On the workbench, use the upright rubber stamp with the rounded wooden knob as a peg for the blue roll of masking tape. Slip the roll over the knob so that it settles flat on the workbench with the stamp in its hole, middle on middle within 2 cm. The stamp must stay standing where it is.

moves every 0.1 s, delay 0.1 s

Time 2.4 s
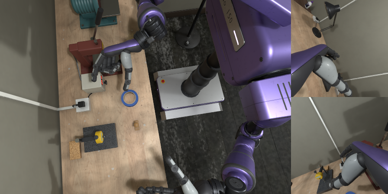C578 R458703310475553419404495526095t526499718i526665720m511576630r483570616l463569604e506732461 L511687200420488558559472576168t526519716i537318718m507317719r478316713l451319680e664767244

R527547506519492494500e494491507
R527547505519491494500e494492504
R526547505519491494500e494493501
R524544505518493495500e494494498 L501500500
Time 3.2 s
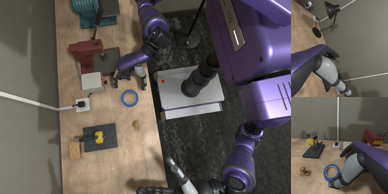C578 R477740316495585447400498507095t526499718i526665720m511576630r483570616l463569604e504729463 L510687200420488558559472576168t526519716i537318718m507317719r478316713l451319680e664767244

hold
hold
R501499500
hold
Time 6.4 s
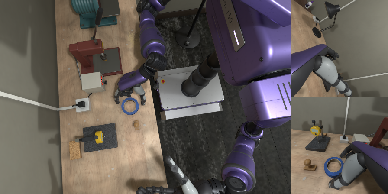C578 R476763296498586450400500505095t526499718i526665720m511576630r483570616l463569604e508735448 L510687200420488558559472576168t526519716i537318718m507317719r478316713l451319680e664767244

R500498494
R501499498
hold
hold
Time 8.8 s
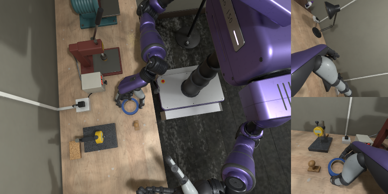C578 R476763291497586449400500505069t527516718i527648720m511575623r483571611l463569600e508735442 L510687200420488558559472576168t526519716i537318718m507317719r478316713l451319680e664767244

R501484500500499500500m500500495r500501495l501501496e493491499
R502469499500497500500m500500495r500501495l500501496e487484498
R504457495500494500500i501477499m500500495r499501495l500501496e483479494
R510452483501492500500m500500495r499501495l500501496e483477482
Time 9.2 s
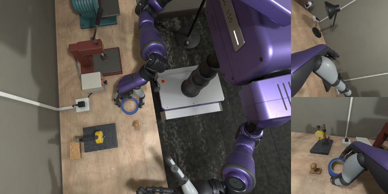C578 R476754290499586449400500503069t527516718i527647719m511576616r483571604l463571594e506732442 L510687200420488558559472576168t526519716i537318718m507317719r478316713l451319680e664767244

R517455470501491500500m500501496r499501496l500501496e486476469
R526468457501491500500e492481461
R530481452500492501500m500502498r500502498l500501498e498487459
R530491459500493501500m500502498r500503498e498488469
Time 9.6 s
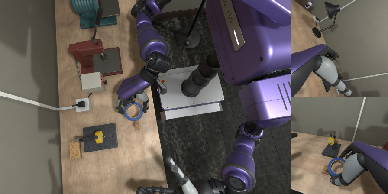C578 R485738276506587451401501490070t527517718i526648719m511577611r483572600l462572590e501723430 L511687200419488558559472576168t526519716i537318718m507317719r478316713l451319680e664767245

R526494471499495501500e491480484
R521497486498497500500e489481498
R515499496e491488506
hold
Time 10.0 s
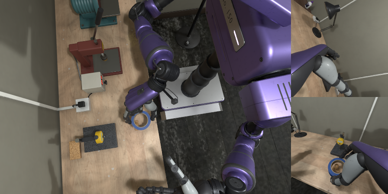C578 R495736266508587451401500484071t527517718i526648719m511579610r483574598l461573589e498714418 L510687200420488558559472576168t526519716i537318718m507317719r478316713l451319680e664767244

R503500501
hold
hold
hold
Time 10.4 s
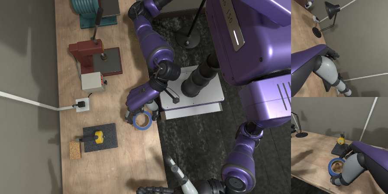C578 R496736266508586450401500483071t527517718i526648719m511579610r483574598l461573589e497713419 L510687200420488558559472576168t526519716i537318718m507317719r478316713l451319680e664767244

hold
hold
R496501497e492489505
R490504493e486478506
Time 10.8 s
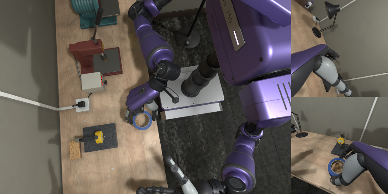C578 R496737266509586450401500483071t527517718i526648719m511579610r483574598l461573589e497713419 L510687200420488558559472576168t526519716i537318718m507317719r478316713l451319680e664767244

R484508491e485474506
R483513491e487478506
R486520493e494492506
R491526495e501507506
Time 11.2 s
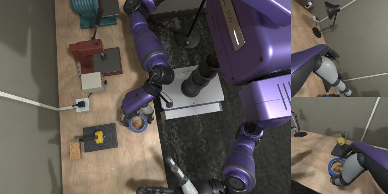C578 R489742262509587451401500483071t527517718i526648719m511579610r483574598l461573589e492703419 L511687200420488558559472576168t526519716i537318718m507317719r478316713l451319680e664767245

R495528497e505514506
R499529499499500501500e506516507
R501526500t499524498r499501499e507515506
R502522501e506513505
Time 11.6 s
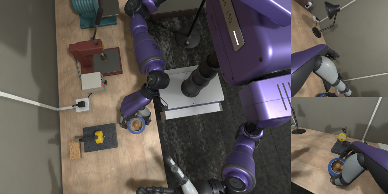C578 R487754260509587451402501483071t527517718i526648719m511579610r483574598l461573589e493707421 L510687200420488558559472576168t526519716i537318718m507317719r478316713l451319680e664767244

R502516501
R502514501
R501509500
R501506501
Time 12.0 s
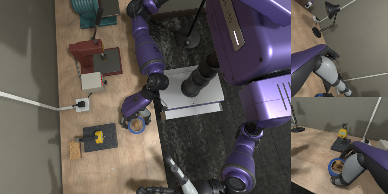C578 R487761260509586450402500483070t525517718i526648719m511579610r482575598l461573589e495711422 L510687200420488558559472576168t526519716i537318718m507317719r478316713l451319680e664767244

Rt502523499
hold
hold
hold
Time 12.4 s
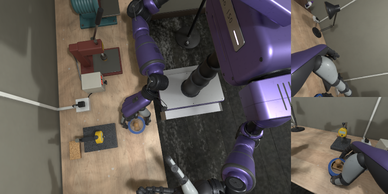C578 R487763260509586450401500483071t526517718i526648719m511579610r482575598l461573589e496712422 L510687200420488558559472576168t526519716i537318718m507317719r478316713l451319680e664767244

Rt500512500i501488500
R501498500t499500500i500499500l500500501
Rt500499500i500502500l500500501
R502497500t500498500i500503500l501500500
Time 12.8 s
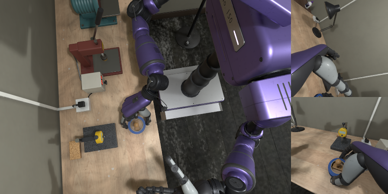C578 R487762260509586450401500483073t526515718i526649719m511579610r482575598l461573589e496712422 L510687200420488558559472576168t526519716i537318718m507317719r478316713l451319680e664767244

R501493503t500497500i500504500l501500500
R501488506t500491500i500507500m500499505r500499503l501499503
R499479511t500485500i500514500m500498512r501494506l502495505e492489509
R500471515m500497513r500497510l502497509e489485512
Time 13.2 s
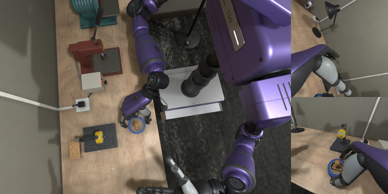C578 R487759262508586450401500483082t526509718i526656720m511578613r482574600l461572591e495712423 L510687200420488558559472576168t526519716i537318718m507317719r478316713l451319680e664767244

R502463517m500499512r500499506l501499504e488483513
R505461517m500500508r500500504l501500503e489483511
R507459516m500501506r500500504l501500503e490482508
R510460514e491481505
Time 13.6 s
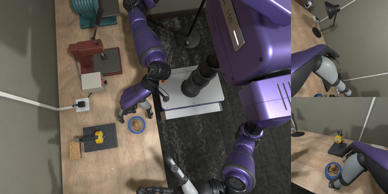C578 R487746269508586449401499484096t526499718i526665720m511576627r483571607l462570597e491705428 L510687200420487558559472576168t526519716i537318718m507317719r478316713l451319680e664767244

R512462511r500500504l501500503e491481503
R512466509r500500504l500500503
R509475507r500500504l500500503
R506484504r500500503l501500503
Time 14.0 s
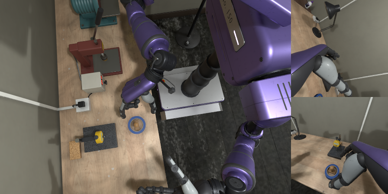C578 R491728274508586449401499484096t526498718i526665720m511576630r483571613l462569602e487698429 L511687200420488558559472576168t526519716i537318718m507317719r478316713l451319680e664767245

R504493501l501499502
hold
hold
hold
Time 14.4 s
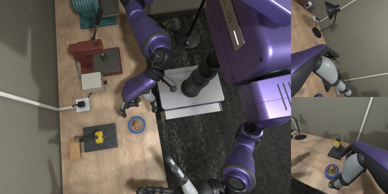C578 R492726275508586450401500483096t526498718i526665720m511576630r483571615l463568604e487696428 L510687200420488558559472576168t526519716i537318718m507317719r478316713l451319680e664767244

hold
hold
hold
hold
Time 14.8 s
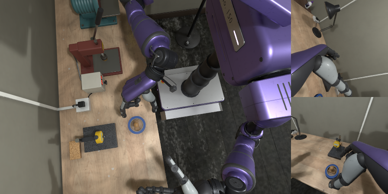C578 R492726275509586450401500483096t526498718i526665720m511576630r483571615l463568604e487696428 L510687200420488558559472576168t526519716i537318718m507317719r478316713l451319680e664767244

hold
hold
hold
hold
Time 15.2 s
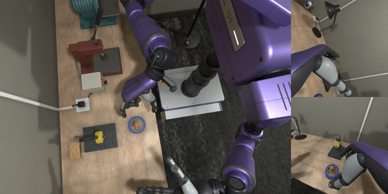C578 R492726275509586450401500483096t526498718i526665720m511576630r483571615l463568604e487696428 L510687200420488558559472576168t526519716i537318718m507317719r478316713l451319680e664767244

hold
hold
hold
hold
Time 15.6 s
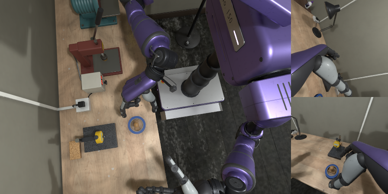C578 R492726275509586450401500483096t526498718i526665720m511576630r483571615l463568604e487696428 L510687200420488558559472576168t526519716i537318718m507317719r478316713l451319680e664767244

done
